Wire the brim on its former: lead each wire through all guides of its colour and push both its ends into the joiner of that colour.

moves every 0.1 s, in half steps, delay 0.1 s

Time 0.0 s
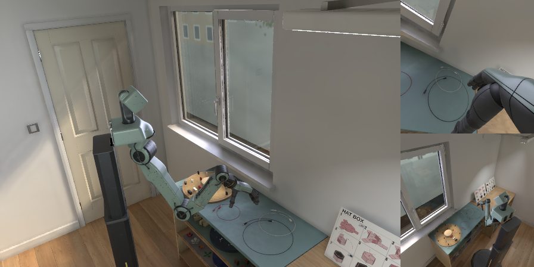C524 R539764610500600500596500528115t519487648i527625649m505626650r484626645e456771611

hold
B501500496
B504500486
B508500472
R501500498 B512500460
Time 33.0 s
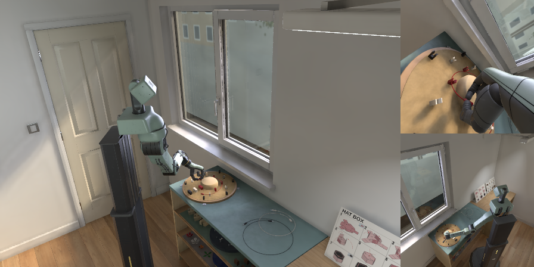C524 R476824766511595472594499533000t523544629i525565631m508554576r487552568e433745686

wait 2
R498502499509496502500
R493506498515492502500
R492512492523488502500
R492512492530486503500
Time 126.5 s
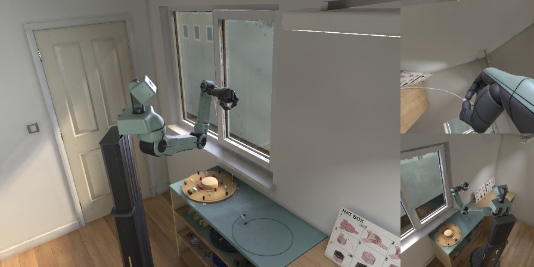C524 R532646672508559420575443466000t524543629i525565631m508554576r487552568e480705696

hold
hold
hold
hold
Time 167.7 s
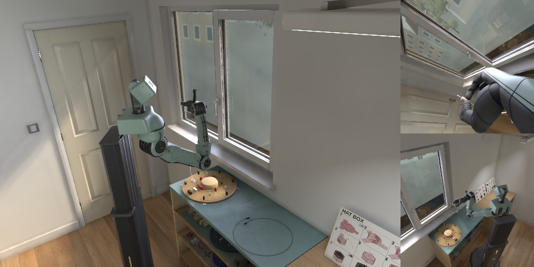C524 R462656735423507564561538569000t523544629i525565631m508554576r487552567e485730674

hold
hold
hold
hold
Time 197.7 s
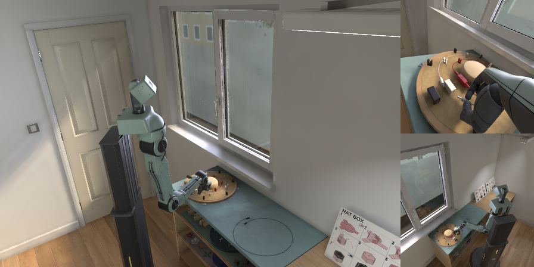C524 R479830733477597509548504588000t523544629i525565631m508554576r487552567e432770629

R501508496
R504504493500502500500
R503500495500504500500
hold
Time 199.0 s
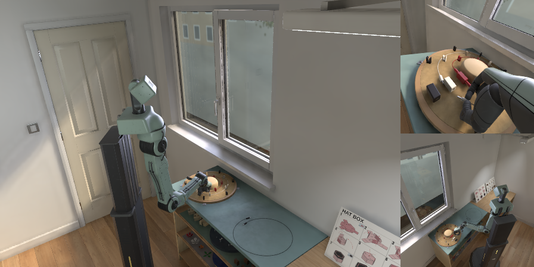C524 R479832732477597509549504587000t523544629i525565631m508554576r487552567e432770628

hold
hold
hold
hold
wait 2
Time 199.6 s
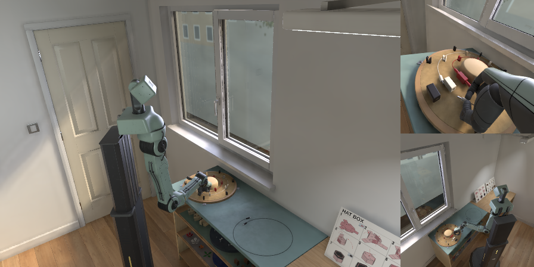C524 R479832732477597509549504587000t523544629i525565631m508554576r487552567e432770628

hold
hold
hold
hold
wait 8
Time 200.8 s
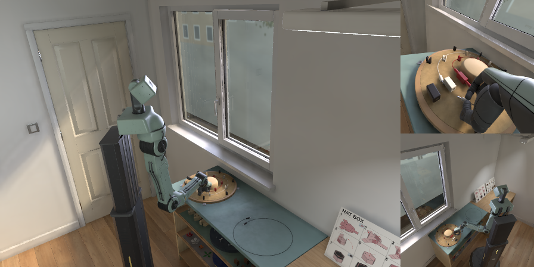C524 R479832732477597509549504587000t523544629i525565631m508554576r487552567e432770628

hold
R498500499500506498500
R496500499501514496500
R492500500500522492500
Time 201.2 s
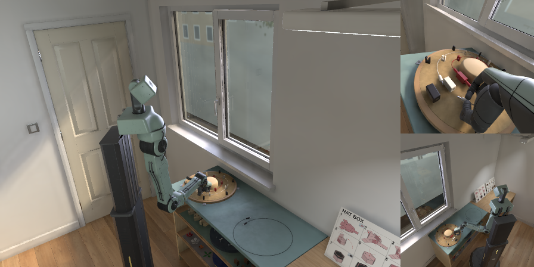C524 R479832732478597510552503585000t523544629i525565631m508554576r487552567e432770628

R490498502501526489500
R490498500501530487500
R490498500501530487500
R490498502501530487500
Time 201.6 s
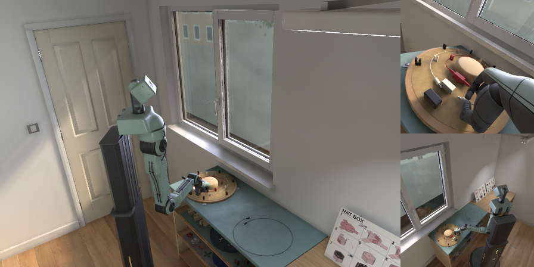C524 R478832732487598513567499574000t523544629i525565631m508554576r487552567e428771623

R490500502501530487500
R490500502501526489500
R493502504502522491500
R497504505505514495500
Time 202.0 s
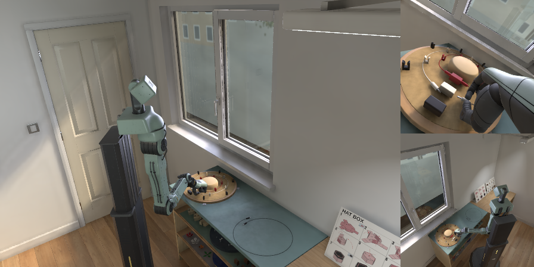C524 R476832733500599516582491557000t523544629i525565631m508554576r487552567e426771622

R501504504506506499500
R500502502
hold
R500500500
hold
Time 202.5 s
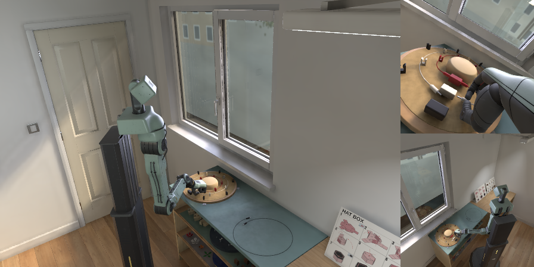C524 R476832734502598519584488552000t523544629i525565631m508554576r487552567e426771622

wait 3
R499500502500502500500
R497500505502502500500
R495500505
R495500505
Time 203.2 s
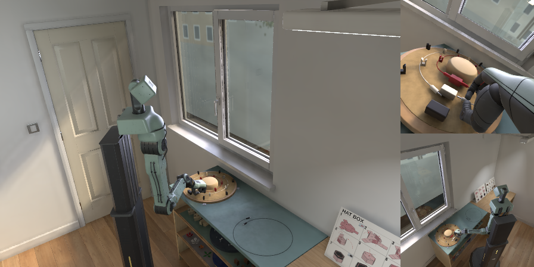C524 R476832735503598519585488552000t523544629i525565631m508554576r487552567e426771622

R496500507
R496500507
hold
hold
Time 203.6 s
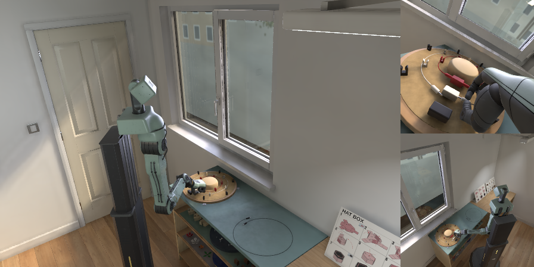C524 R475832736503598519585488552000t523544629i525565631m508554576r487552567e426771623

R495500505t502518490i503481487
R494500510t503524485i505476481
R493500512t504525484i506475480
R489500513
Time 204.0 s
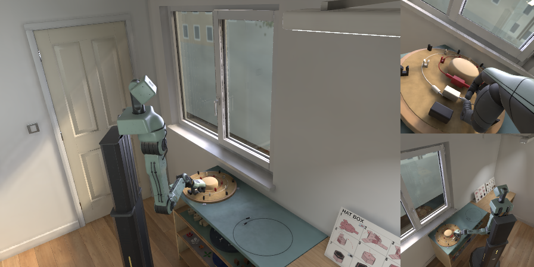C524 R475832736503598519585487552000t522544629i525565631m508554576r487552567e426771624

R491500513i506475480
R491500515
R488498517
R486498520
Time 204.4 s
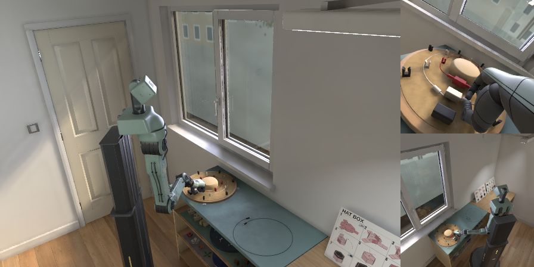C524 R474833737503598519585488551000t521545629i525565632m508554576r487552567e427771625

hold
R491500513500500500500
R492498510
hold
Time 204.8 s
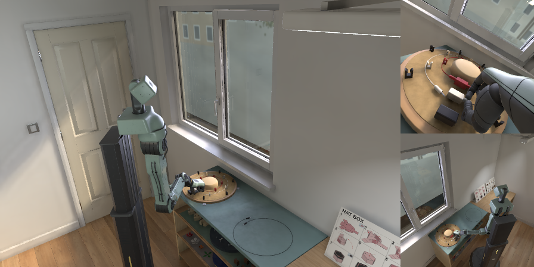C524 R473833739503598519585488551000t520545628i525565632m508554576r487552567e427771626

hold
R496498507
R497498505
R500498500
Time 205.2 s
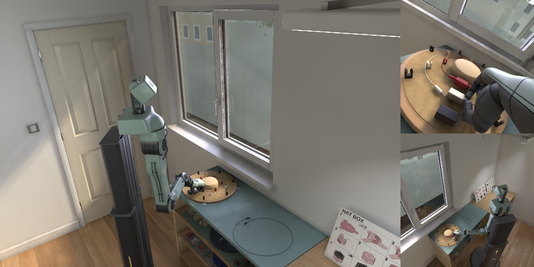C524 R473833739502598519585488551000t520545628i525565632m508554576r487552567e427771626

R501498498
hold
R501498498
hold
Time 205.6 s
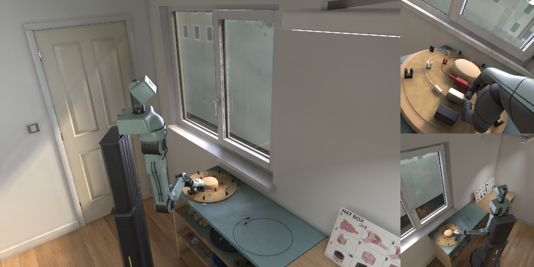C524 R473833739502598519585488551000t521545628i525565632m508554576r487552567e427771625

hold
Rt504520488i505480486
Rt501507497i501493496
Rt500499500i501500500
Ri500501500
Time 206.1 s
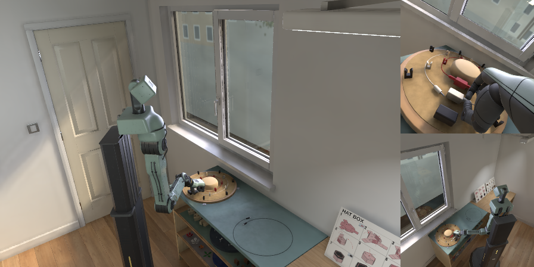C524 R473832739502598519585488552000t521545629i525565632m508554576r487552567e427771625

R500500498t500499500
Rt500499500i500501500
Rt500497500i500503500
R500502500t500495500i499507499m500499504r500499504
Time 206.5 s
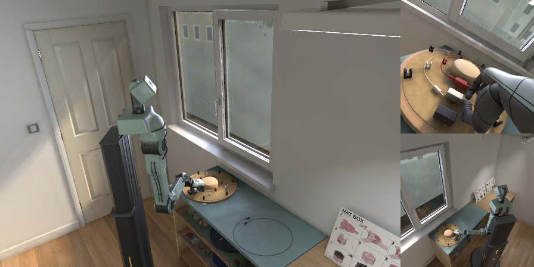C524 R473832738503598519585488551000t521543629i525567632m508554576r487552567e427771625

Rt501496500m500499507r500498506
Rt501499500i499503499m500500507r500499506
Rt501501500m500500507r500499507
Ri500499500m500499506r500499506
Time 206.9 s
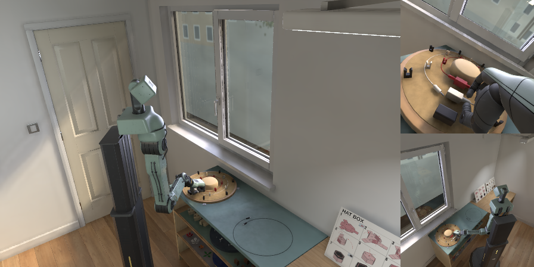C524 R473833738502598519585488551006t522539629i524573631m508553582r487550573e427771625

Rt500501500r500499505
Rm500500503
hold
R500498500t500498500i500502500
R500492500t500497500i500503500
